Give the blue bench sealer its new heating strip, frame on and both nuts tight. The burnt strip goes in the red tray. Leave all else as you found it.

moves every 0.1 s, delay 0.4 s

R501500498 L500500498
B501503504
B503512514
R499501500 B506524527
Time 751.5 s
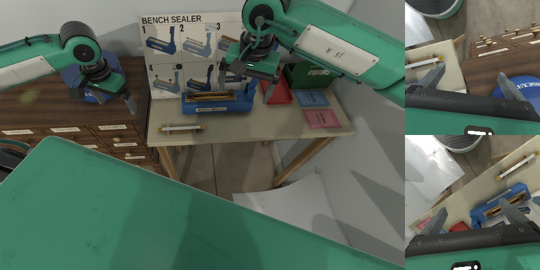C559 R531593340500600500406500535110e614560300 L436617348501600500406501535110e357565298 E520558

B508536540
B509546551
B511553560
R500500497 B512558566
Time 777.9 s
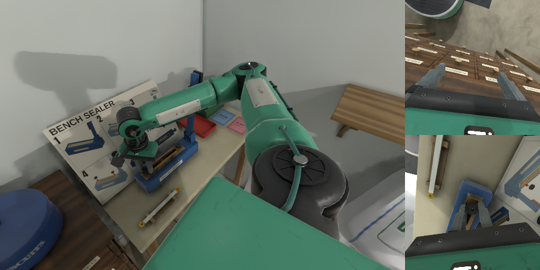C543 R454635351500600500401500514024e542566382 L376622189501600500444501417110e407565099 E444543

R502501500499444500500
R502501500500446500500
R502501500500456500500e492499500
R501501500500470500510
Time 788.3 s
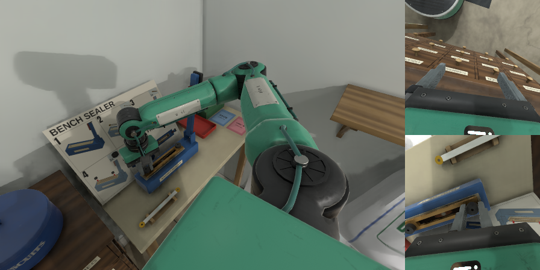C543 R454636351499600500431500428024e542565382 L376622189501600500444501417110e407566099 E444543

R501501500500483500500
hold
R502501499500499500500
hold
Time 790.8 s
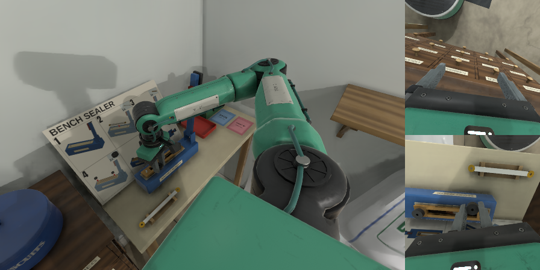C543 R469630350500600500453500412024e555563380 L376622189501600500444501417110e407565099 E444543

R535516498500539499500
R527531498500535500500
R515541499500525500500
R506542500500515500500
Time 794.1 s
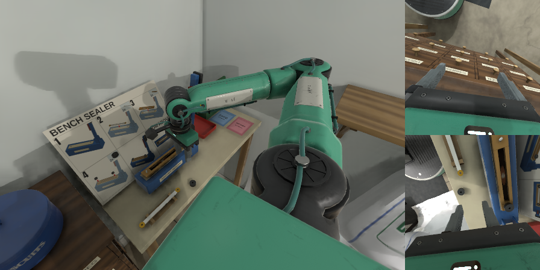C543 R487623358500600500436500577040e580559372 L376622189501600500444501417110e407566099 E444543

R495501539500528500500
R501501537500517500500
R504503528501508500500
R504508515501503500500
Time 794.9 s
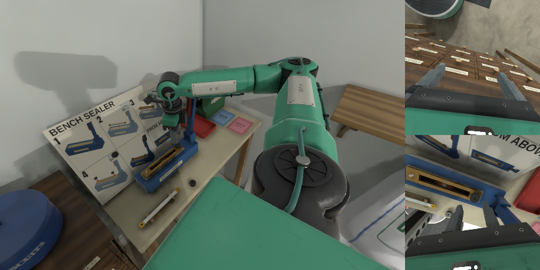C543 R479624381500600500516500599040e573560375 L376622189501600500444501417110e407566099 E444543

hold
R501508500
R501516500
R501518499
R502517499
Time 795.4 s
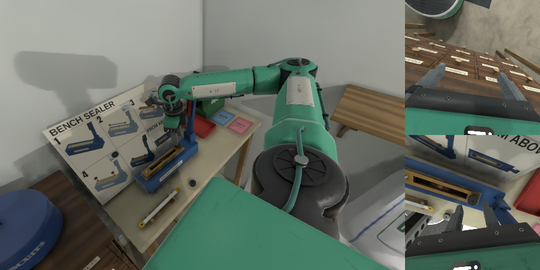C543 R479626382500600500516500599040e573561375 L376622189501600500444501417110e407566099 E444543

R501514499e491500504
R501510499
R500505500
hold
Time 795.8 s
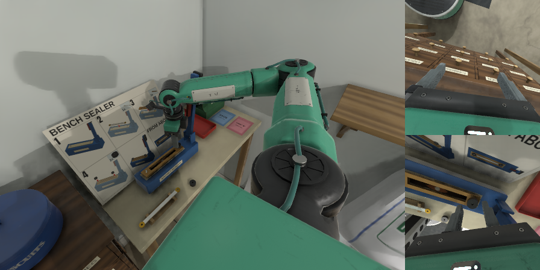C543 R479631382500600500516500599040e573561375 L376622189501600500444501417110e407566099 E444543

R501500499
R501500499500500501475
hold
R501500499500500500500
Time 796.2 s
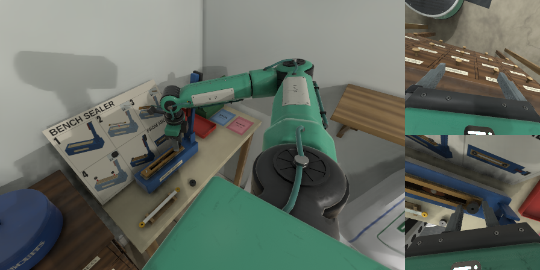C543 R479636382500600500516500599040e572561376 L376622189501600500444501417110e407566099 E444543

hold
hold
hold
R501500499500491500500
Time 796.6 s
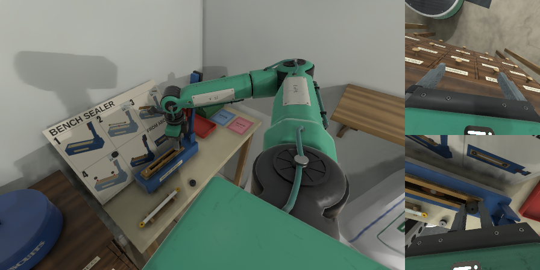C543 R479636382499600500516500599024e572561375 L376622189501600500444501417110e407566099 E444543

R501500499500479500500
R501500499500467500500
R501500499500458500500
R501500499500454500500
R501500499500454500504
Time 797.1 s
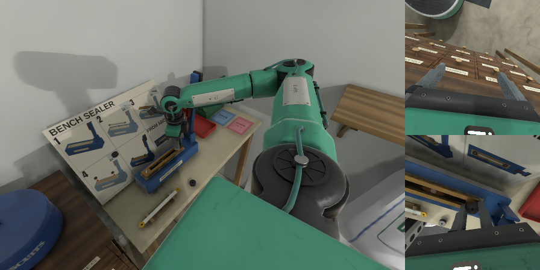C543 R479636382500600500511500599024e572561375 L376622189501600500444501417110e407566099 E444543

R501500499499453500500
R501500499499454500500
R501500499499454500500e492500503
R501500499499453500500
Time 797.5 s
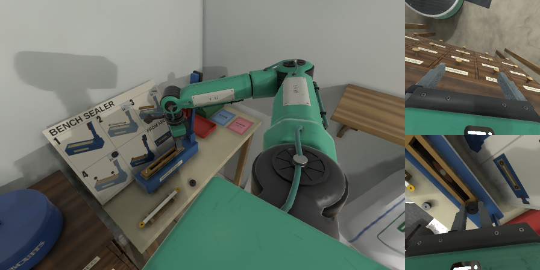C543 R479636382500600500455500589024e572562375 L376622189501600500444501417110e407566099 E444543

R501500498500453500500
R501500498500455500500
R501500498499463500500
R502500498499476500510
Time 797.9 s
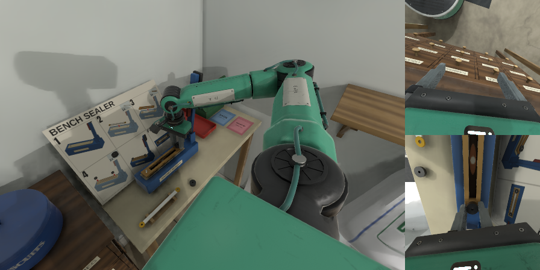C543 R479636382499600500408499539024e572562375 L376622189501600500444501417110e407566099 E444543

R502500498500497500509
R501500499500519500500e491498504
R501500500500538500500
R500499500500550500500
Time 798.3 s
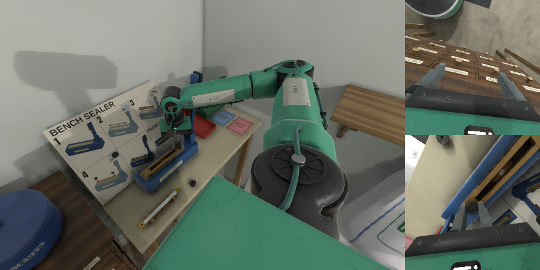C543 R479636382499600500403499477024e572562375 L376622189501600500444501417110e407566099 E444543

R501500499500555500500
R501501500500556500500
R501501500500556500500
R501500499500556500500
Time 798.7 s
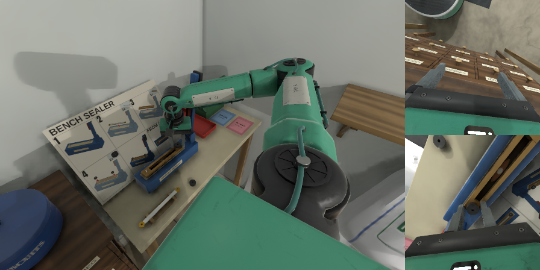C543 R479635382499600500400499498033e572561375 L376622189501600500444501417110e407566099 E444543

R501500499501556500500e491500503
R501500499501554500500
R501500500500544500500
R501501499500530500486
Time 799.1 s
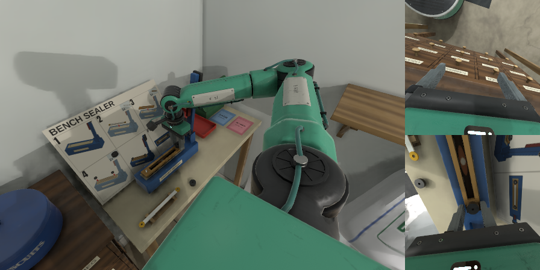C543 R479636382500600500424500565033e572561375 L376621189501600500444501417110e407566099 E444543

R501500499500506500500
R501500499500482500500
R501500499500462500500
R501500499500449500494
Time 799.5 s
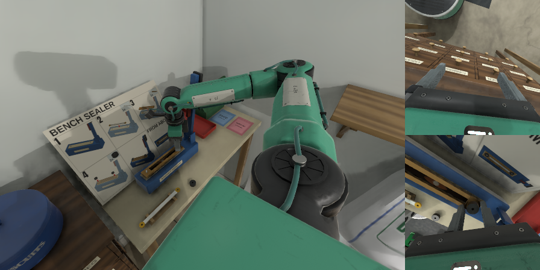C543 R479636382500600500500500600033e572562375 L376622189501600500444501417110e407566099 E444543

R501500499500444500500e491498504
R501500499499444500500
R501500499499444500500
R501500498499444500500
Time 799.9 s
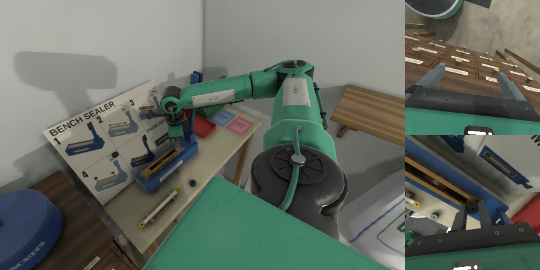C543 R479636382500600500482500598024e572562375 L376622189501600500444501417110e407566099 E444543

R501500498499444500500
R501500498499446500500
R501500498499456500500
R501500498500470500510
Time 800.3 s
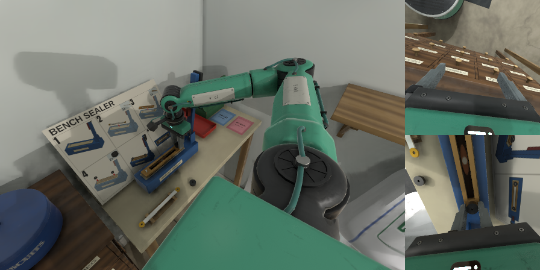C543 R479635382500600500415500553024e572561375 L376621189501600500444501417110e407565099 E444543

R502500498500494500509
R502500498500518500500
R501500499500538500500e492500503
R500500500500550500500
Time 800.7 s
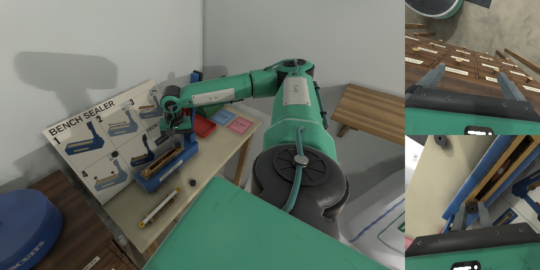C543 R479635382499600500402499479024e572561375 L376621189501600500444501417110e407565099 E444543

R500500500500555500500
R501501499500556500500
R501501499500556500500e492501503
R501500500500556500500
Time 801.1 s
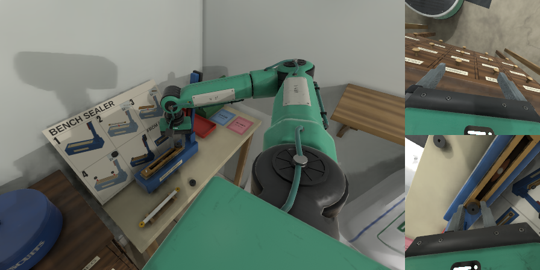C543 R479636382500600500400500498033e572561375 L376622189501600500444501417110e407566099 E444543

R501499500501556500500
R501500499501554500500
R501500499500544500500
R501501499500530500486
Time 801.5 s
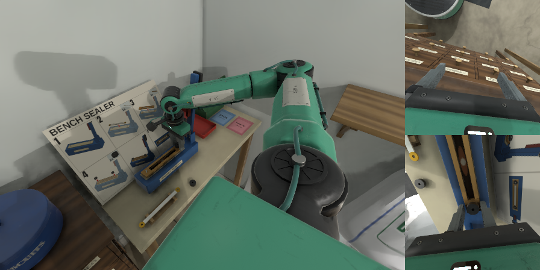C543 R479636382500600500431500572033e572562375 L376622189501600500444501417110e407566099 E444543

R501501500500506500500e493499503
R501500499500482500500
R501500499500462500500
R501500499500449500494
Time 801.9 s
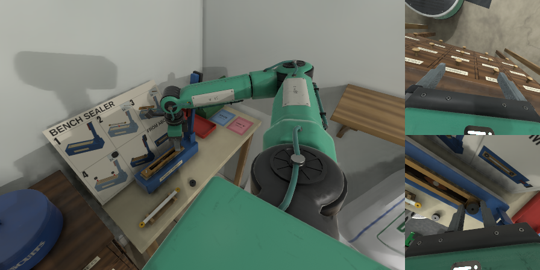C543 R479636382500600500501500600033e572562375 L376622189501600500444501417110e407566099 E444543

R501500499500445500500
R501500499499444500500
R501500499499444500500e493500503
R501500499499444500500
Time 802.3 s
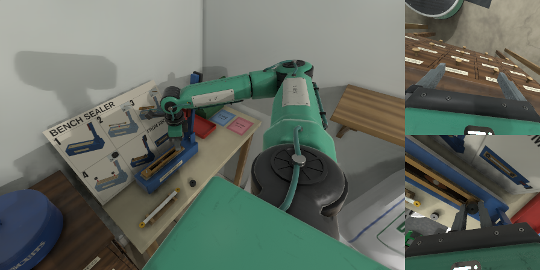C543 R479636382500600500482500598024e572562375 L376622189501600500444501417110e407566099 E444543

R501500499499444500500
R501500498499447500500
R501500498499456500500
R501500498499468500500e491498504
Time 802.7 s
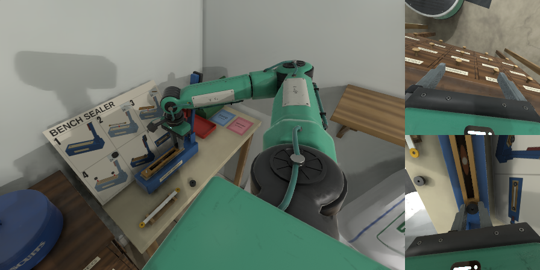C543 R479636382500600501415499553024e572562375 L376622189501600500444501417110e407566099 E444543

R502500498499482500500
hold
hold
hold
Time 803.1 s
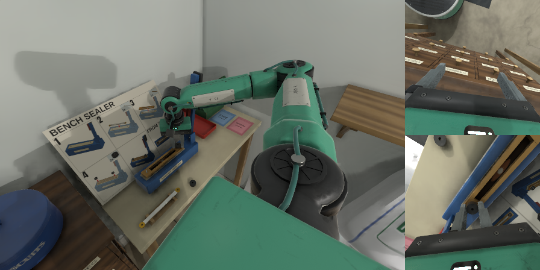C543 R479636382499600500402499480024e572562375 L376622189501600500444501417110e407566099 E444543

R501500499500500500500
hold
hold
hold
R501500499500500500500
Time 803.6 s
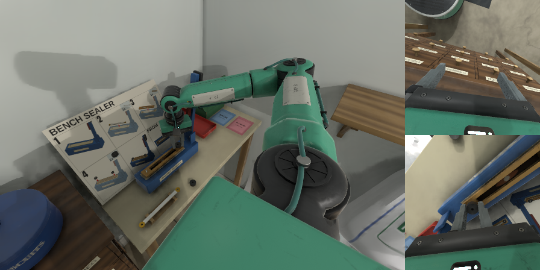C543 R479636382499600500407500464024e572561375 L376622189501600500444501417110e407565099 E444543

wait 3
R501500499500513500510
R502500498500526500500
R501500498500540500500
R501500498500550500500
R501500499500555500500
R501501500500556500500
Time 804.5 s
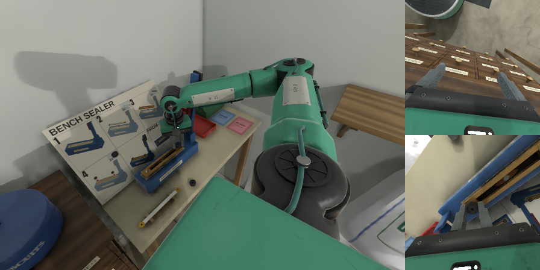C543 R479636382500600500404500470024e572561375 L376622189501600500444501417110e407566099 E444543

R501501500500556500500e492501503
R501500499500556500500
R500499499501556500500
R501500500501554500500
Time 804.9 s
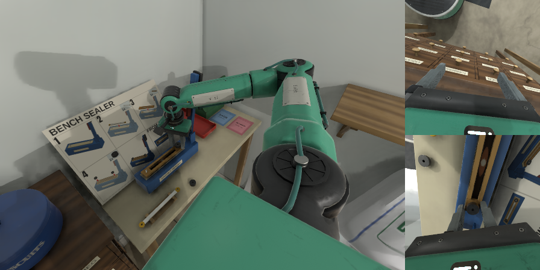C543 R479635382500600500408500538034e572561376 L376622189501600500444501417110e407566099 E444543

R501501500500544500500
R501501499500530500486e492500503
R500500499500506500500
R500499499500482500500
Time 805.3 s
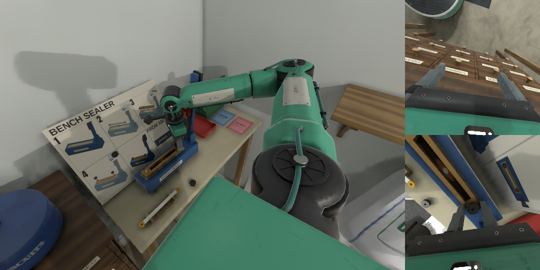C543 R479635382500600500467500594034e572561375 L376622189501600500444501417110e407566099 E444543

R501499499500462500500
R501499499500449500494
R501499499500444500500
R500499499499444500500e491498504
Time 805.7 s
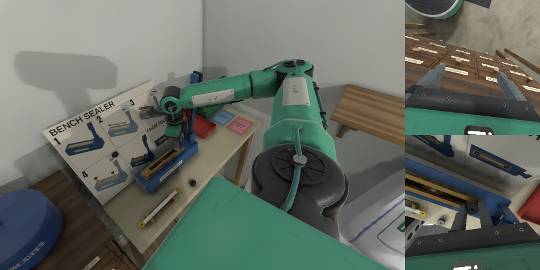C543 R479636382500600500509500600024e572562375 L376622189501600500444501417110e407566099 E444543

R500499499499444500500
R500499499499444500500
R501500499499444500500
R501500499499446500500
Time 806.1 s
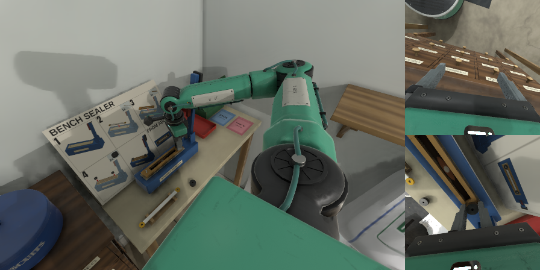C543 R479636382500600500453500588024e572562375 L376622189501600500444501417110e407566099 E444543

R501500499499456500500
R501500499500470500510
R501500499500494500509
R501500499500518500500
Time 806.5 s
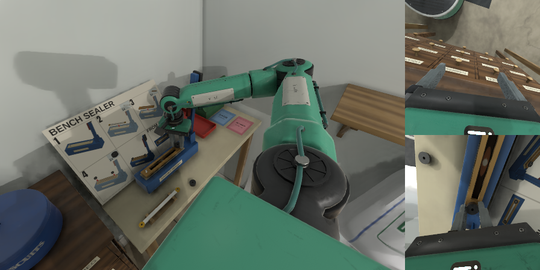C543 R479636382500600500401500514024e572561375 L376622189501600500444501417110e407566099 E444543

R501500499500538500500e493500503
R501500499500550500500
R500500500500555500500
R501501500500556500500
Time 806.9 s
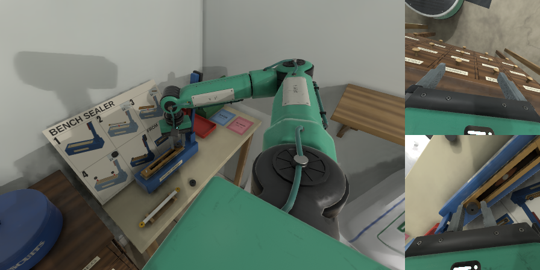C543 R479636382500600500405500469034e572561375 L376622189501600500444501417110e407566099 E444543

R501500500501556500500e492500503
R501500499501556500500
R501500499501556500500
R501500499500554500500
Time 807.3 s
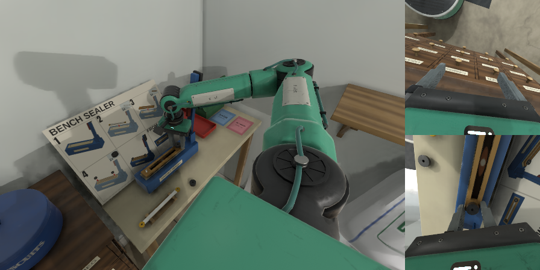C543 R479635382500600500404500528033e572561376 L376622189501600500444501417110e407566099 E444543

R501500499500545500500
R501500499500530500486
R501500500500505500500
R501500499500481500500
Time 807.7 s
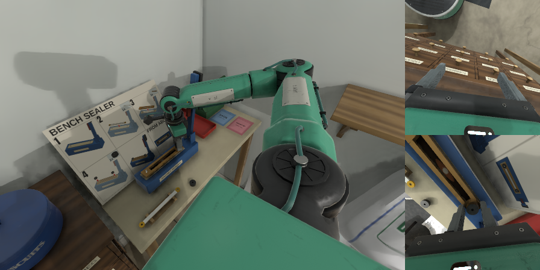C543 R479636382500600500466500594033e572562376 L376622189501600500444501417110e407566099 E444543

R501500499500462500500e493499503
R501500499500450500494
R501500499500445501500
R501500499499444501500
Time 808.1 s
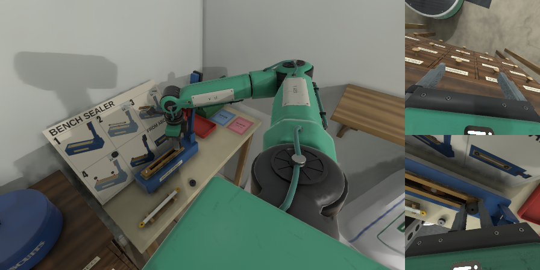C543 R479636382500600500508500600024e572562375 L376622189501600500444501417110e407566099 E444543

R501500499499444500500
R501500499500444500500e491498504
R501500499500444500500
R501500499500446500500
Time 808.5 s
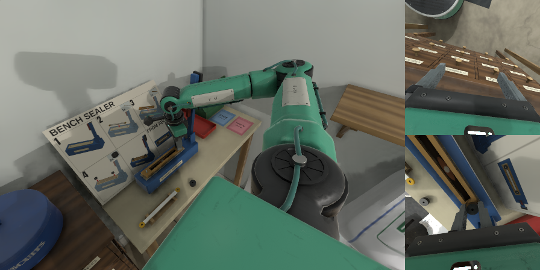C543 R479636382500600500444500583024e572562375 L376622189501600500444501417110e407566099 E444543

R501500499500456500500
R501500499500470500510
R501500499500494500500
R501500499500518500500
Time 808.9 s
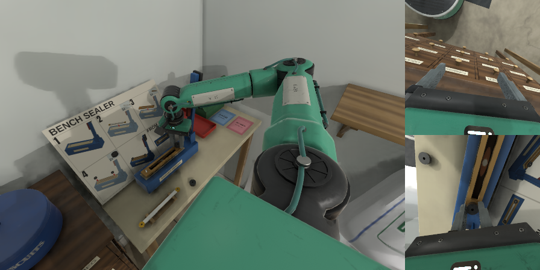C543 R479635382499600500401499514024e572560375 L376621189501600500444501417110e407566099 E444543

R501500500500538500500
R501501500500550500500
R500501499500555500500e492501503
R500500499500556500500
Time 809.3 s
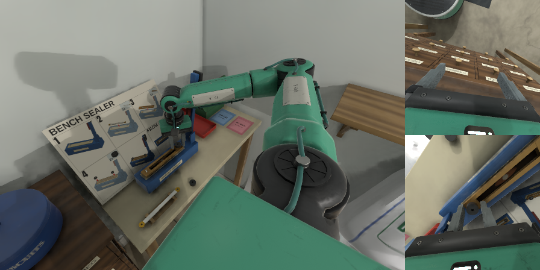C543 R479635382499600500404499472034e572561375 L376621189501600500444501417110e407565099 E444543

R501500500500556500500
R501500500500556500500
R501500499501556500500e493500503
R501500499501554500500
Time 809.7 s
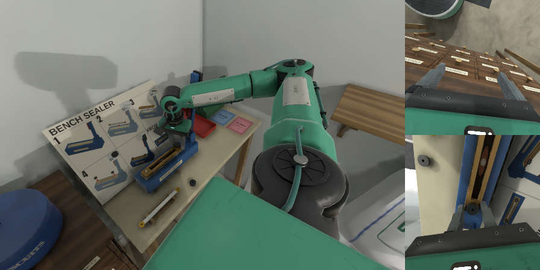C543 R479636382500600500408500538034e572561375 L376622189501600500444501417110e407566099 E444543

R501500499500543500500
R501500499500530500486
R501500500500506500500
R501500500500482500500
